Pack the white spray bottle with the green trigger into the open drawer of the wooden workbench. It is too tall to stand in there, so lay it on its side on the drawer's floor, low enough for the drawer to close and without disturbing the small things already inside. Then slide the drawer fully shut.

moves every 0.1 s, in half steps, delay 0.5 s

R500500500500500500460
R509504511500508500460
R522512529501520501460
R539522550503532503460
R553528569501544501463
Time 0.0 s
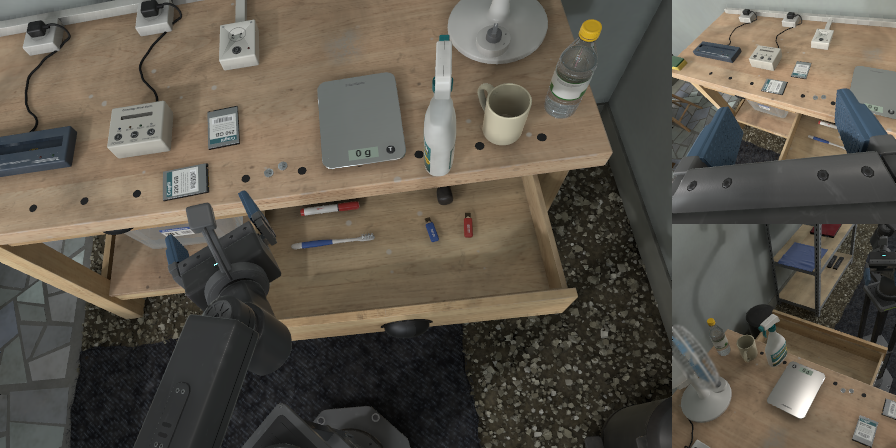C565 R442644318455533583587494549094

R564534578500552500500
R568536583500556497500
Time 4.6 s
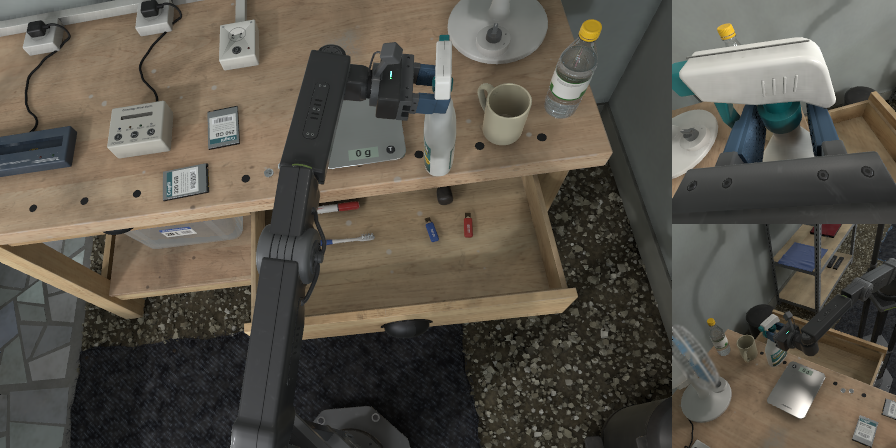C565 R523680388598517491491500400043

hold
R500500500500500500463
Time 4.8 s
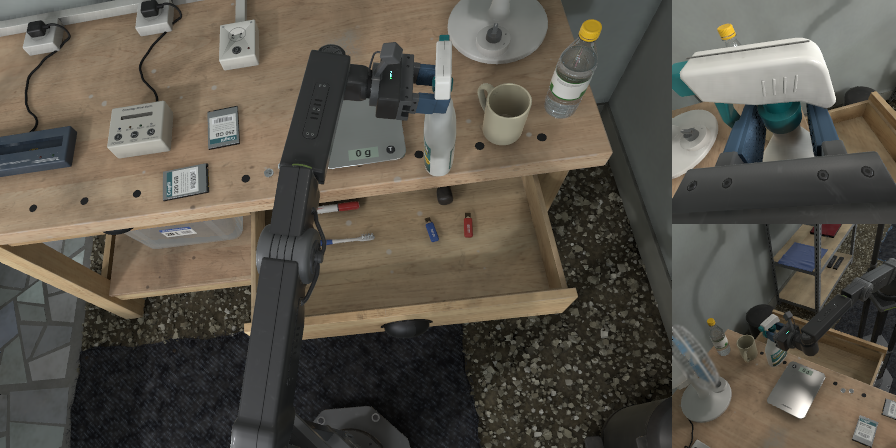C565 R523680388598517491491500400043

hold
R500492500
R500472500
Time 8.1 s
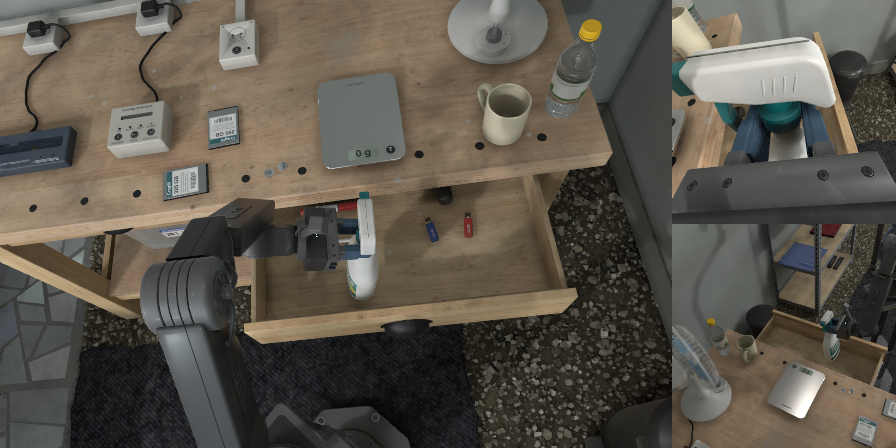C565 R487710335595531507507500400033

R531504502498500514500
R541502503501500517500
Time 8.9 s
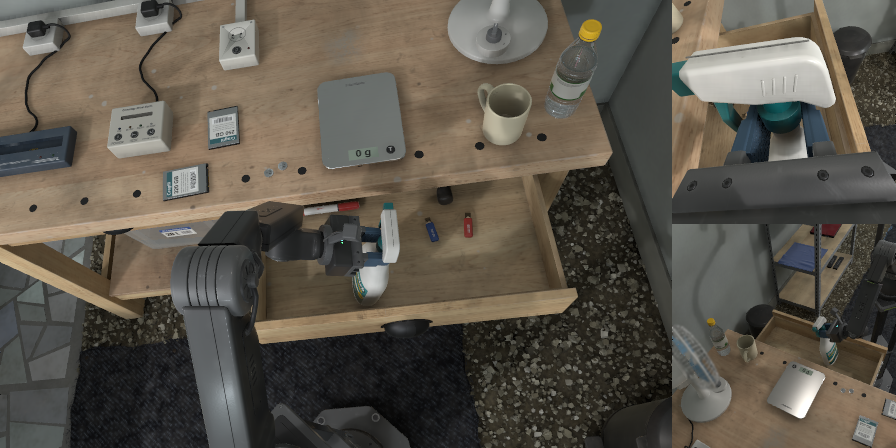C565 R496721336589545506507500400033

R585546506500500527500
R578552504498500528500
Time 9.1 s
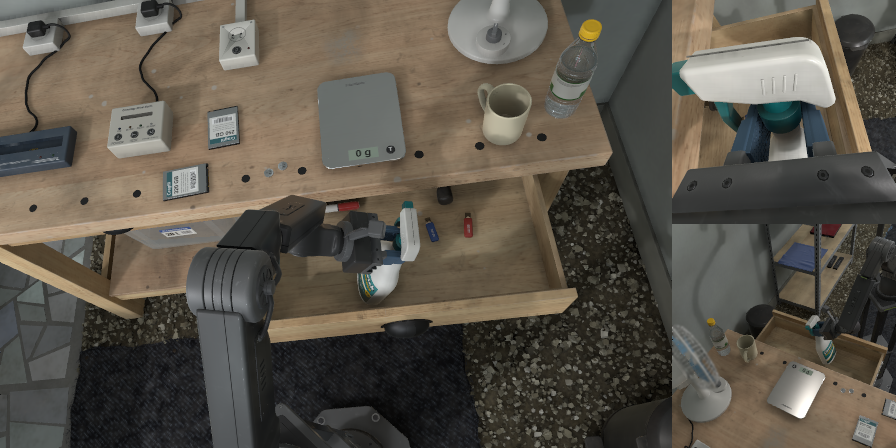C565 R504723337585553506507500400033

R572560505498500531500
R564568505498498531500
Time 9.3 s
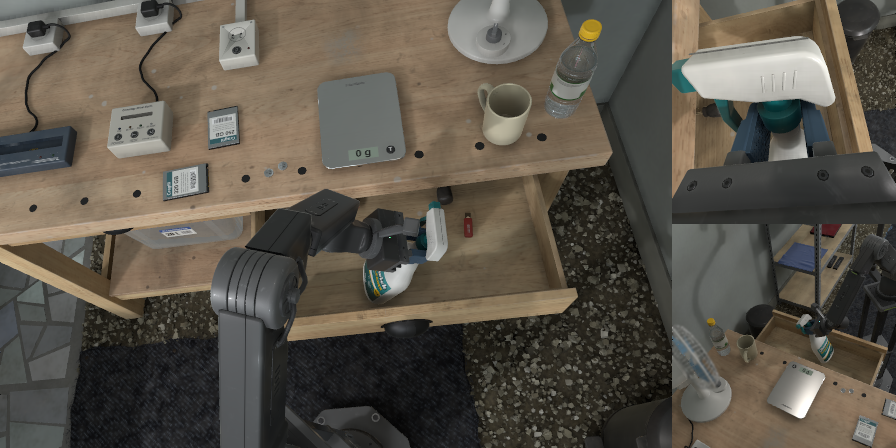C565 R513725337579561505507500400033

R554574504498498531500
R544576503498500531500
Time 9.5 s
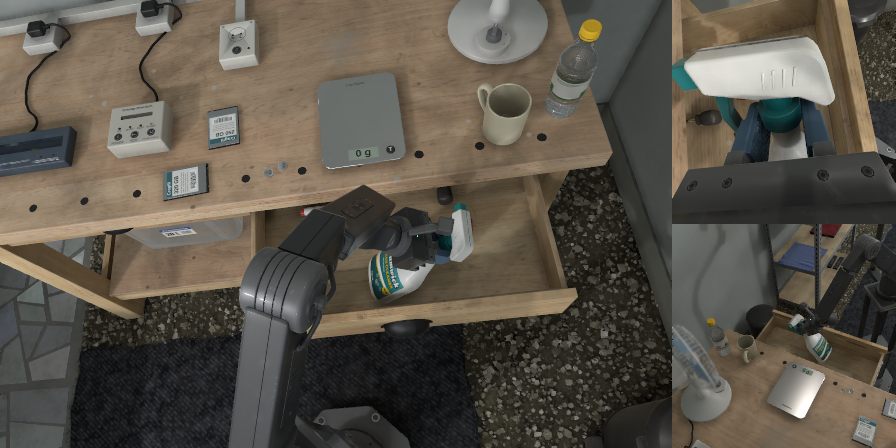C565 R523730338572569505507500400033

R534576502498500528500
R523568502499498524500
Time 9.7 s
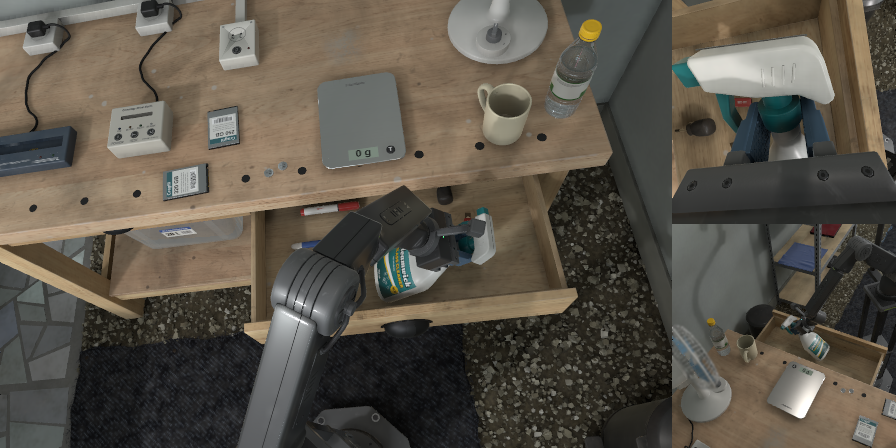C565 R531736339563577504507500400033

R514558502499498521500
R507546501499500516500
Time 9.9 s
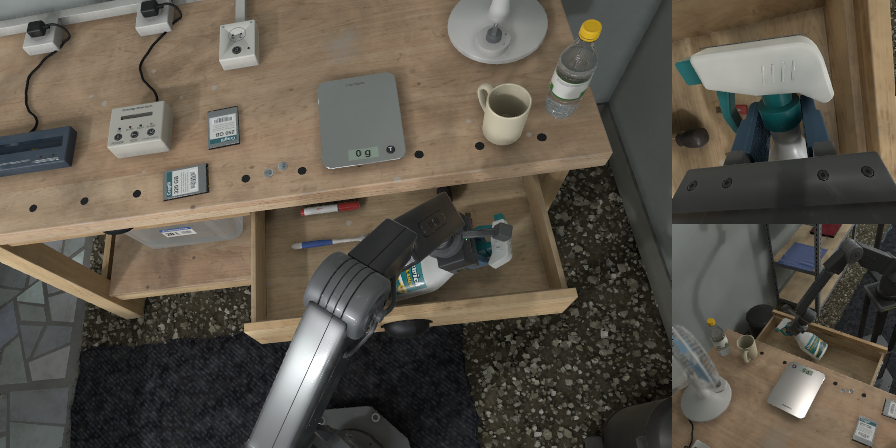C565 R537744339553584504507500400033

R504536501498500511500
R500520500
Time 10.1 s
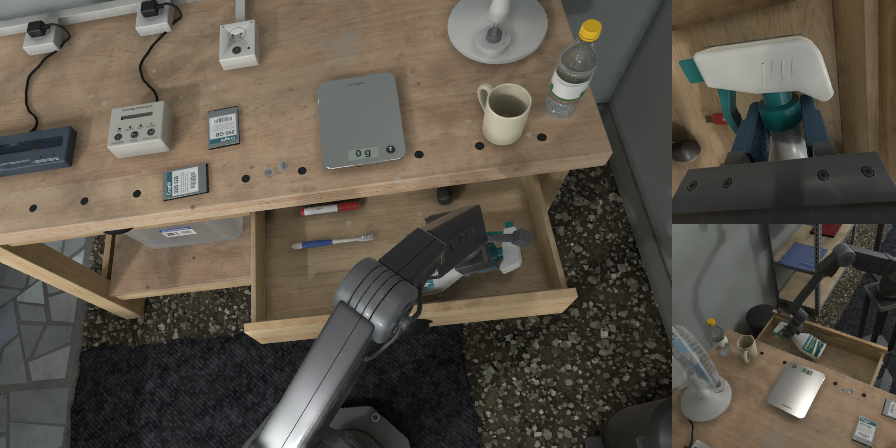C565 R542752339543590503507500400033

R500506500
hold
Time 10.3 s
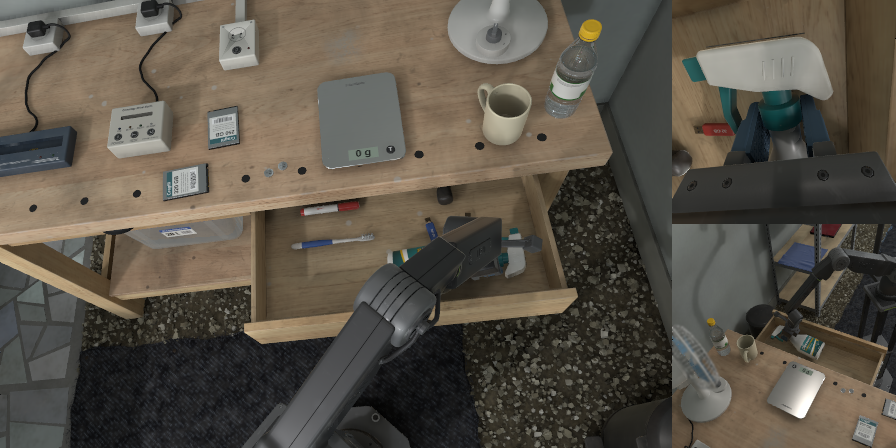C565 R544759340534594503507501400033

hold
R499500499500500500510
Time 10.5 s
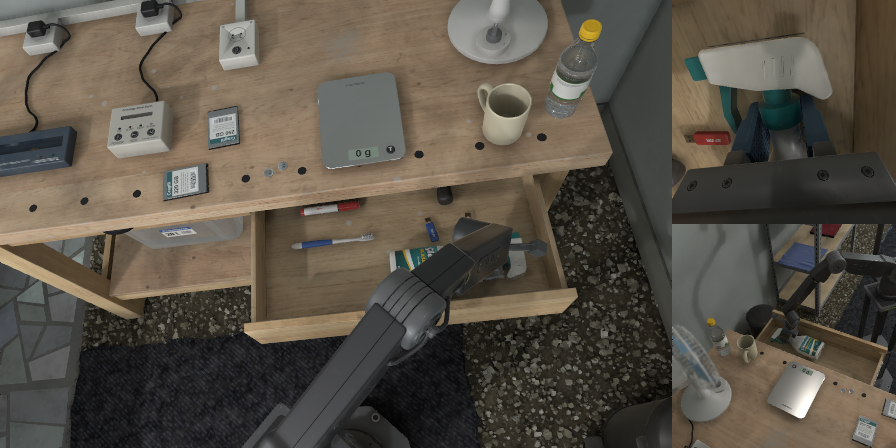C565 R545764340529596503507501400033

R499500499500500500508
hold
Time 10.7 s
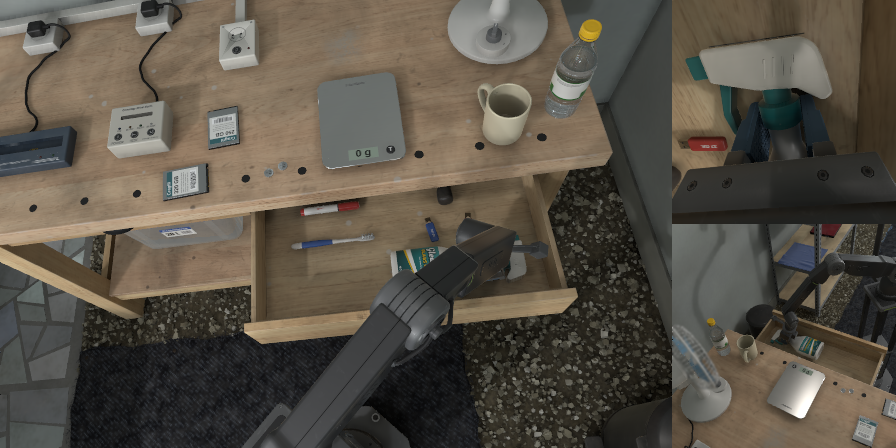C565 R545766340527596502507500400033

hold
hold
R500500500
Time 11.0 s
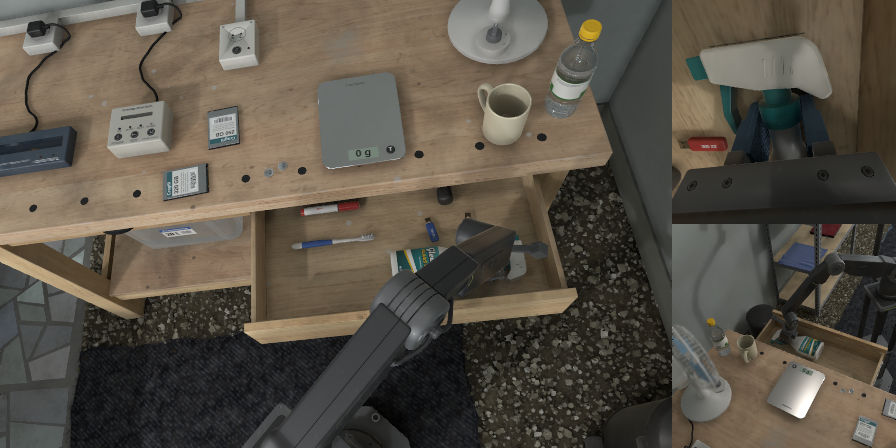C565 R545766340527596502507500400033

R500488500
R500468500
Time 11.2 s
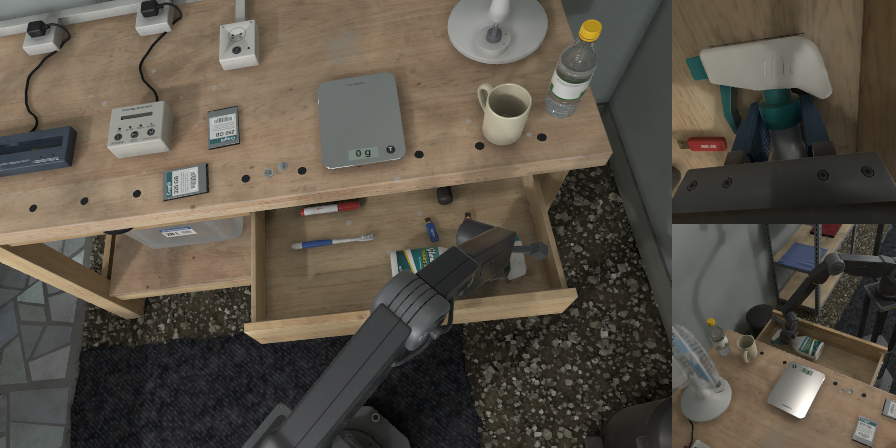C565 R545766340527596502507500400033

R500446500503498494500
R500432500508496488500
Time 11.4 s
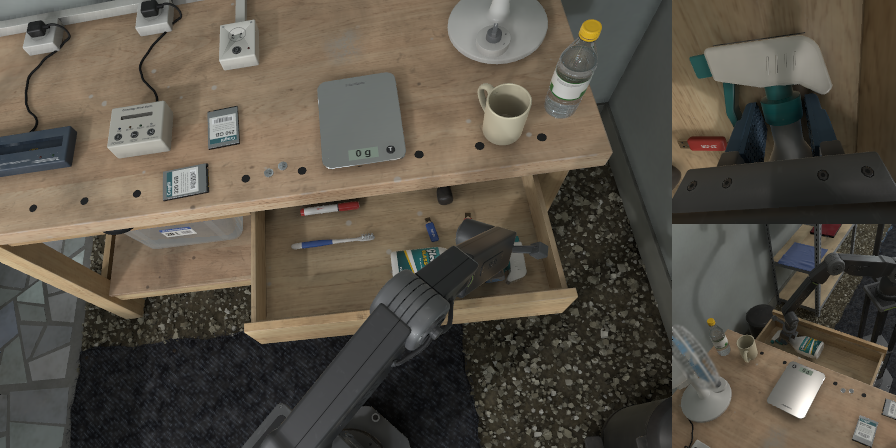C565 R545766340527596502507500400041

R501420499514494483500
R498414493519492477500
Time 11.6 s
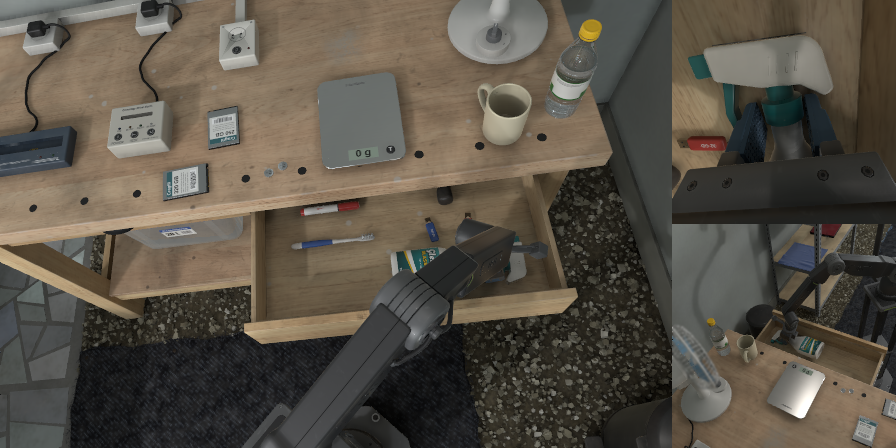C565 R545766340527596502507500400041

R494410480525490477500
R490412461528490479500
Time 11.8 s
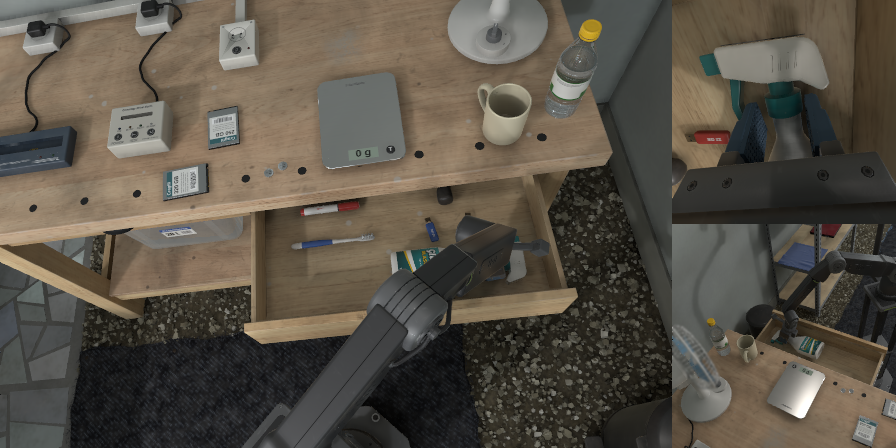C565 R545761340528596502507500400041

R489426438528492485500
R487452417525496493500
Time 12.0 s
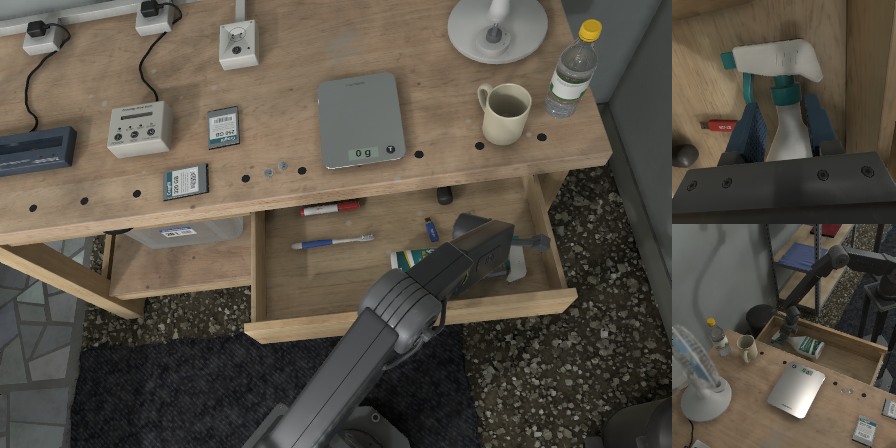C565 R545754340533594507509504401041

R485476401526498502500
R485492396524500509500
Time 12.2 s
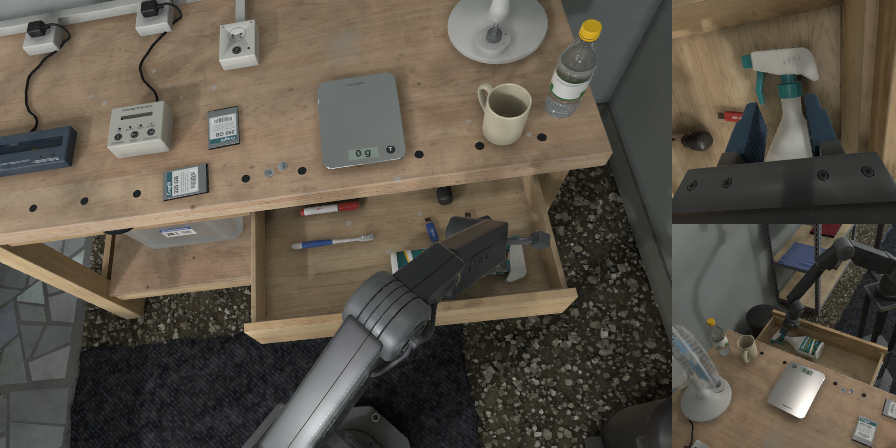C565 R545744339541590515513511401041

R482510399523502516500
R480530407522502523500
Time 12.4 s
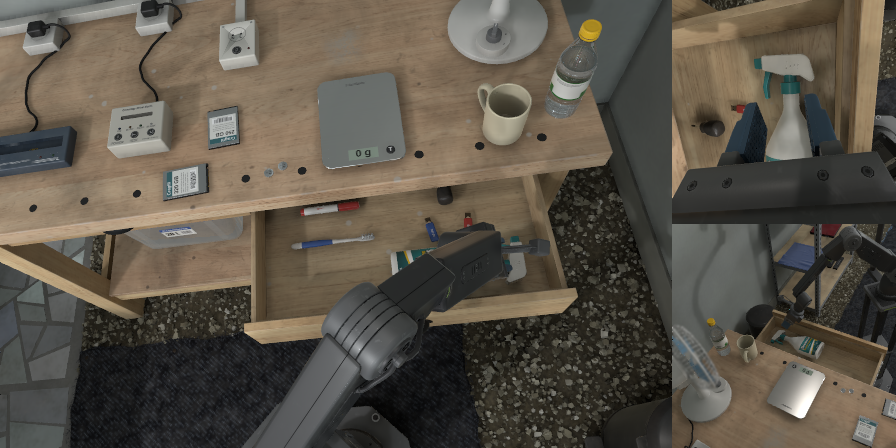C565 R544735334546585526518520404041

R481550430519500529500
R483568460517496529500
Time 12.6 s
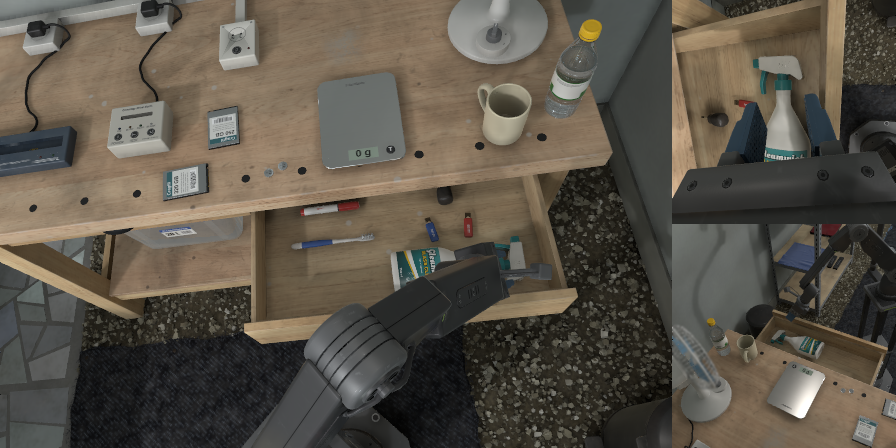C565 R542730324547581535519529406041

R485574486515490531500
R486572503515488528500
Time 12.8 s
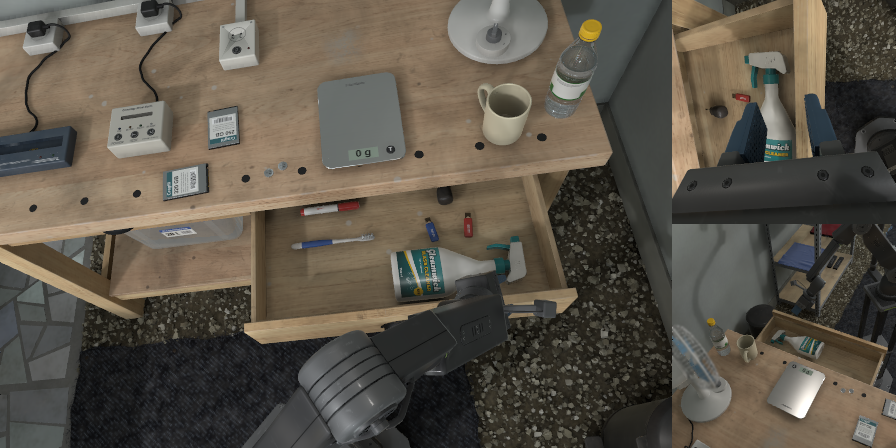C565 R541730313544579542518538409041

R486568512514486526500
R486566515514486526500
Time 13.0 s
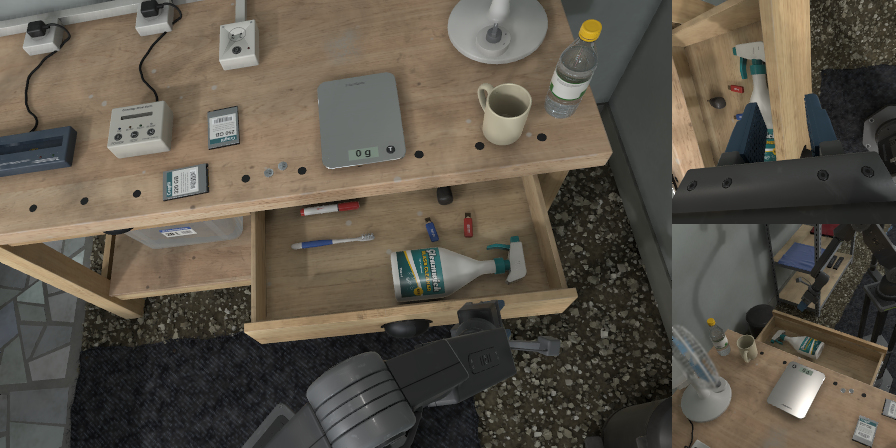C565 R538734303536579549514547413041

R489558515512486525500
R490546510509488519500
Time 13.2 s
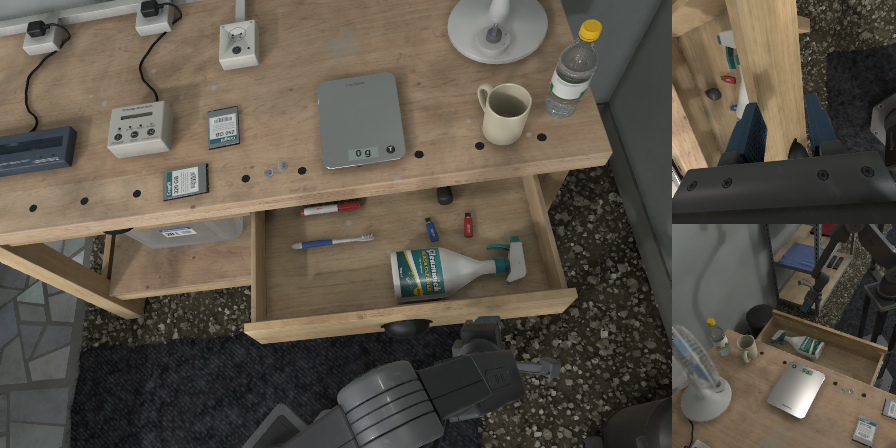C565 R537741300526580554510554416041

R495530506506492511500
hold
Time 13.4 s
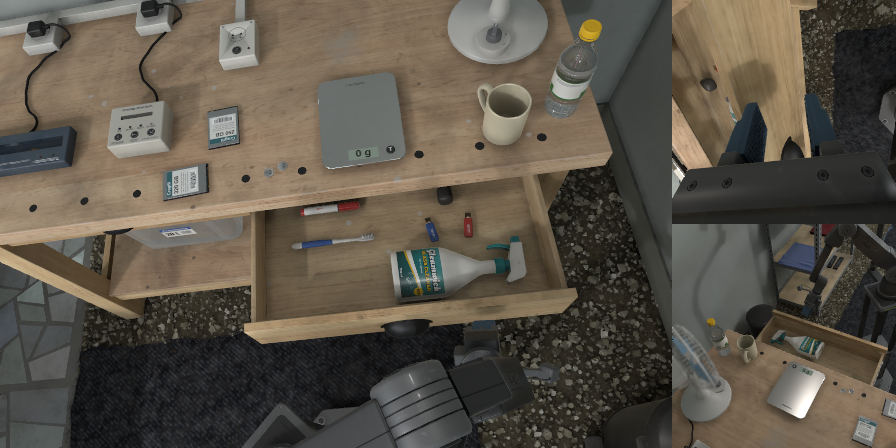C565 R535749301515579560508559420041

hold
R500500500500500500500
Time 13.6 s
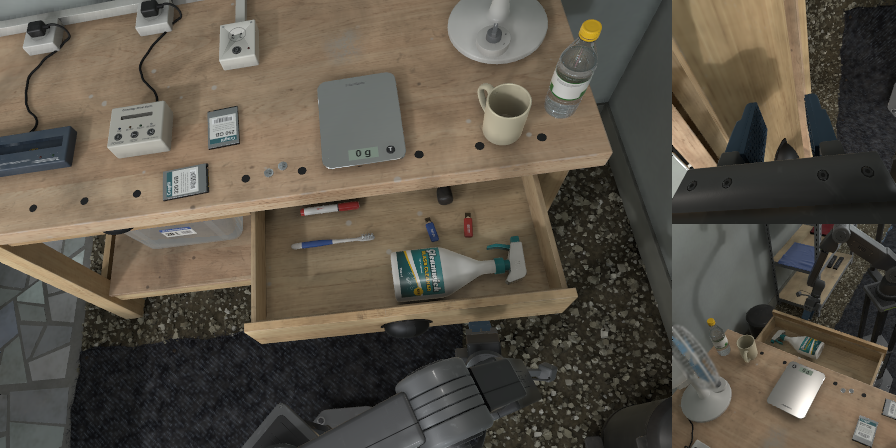C565 R534756303504577564506564423041

hold
R501500501
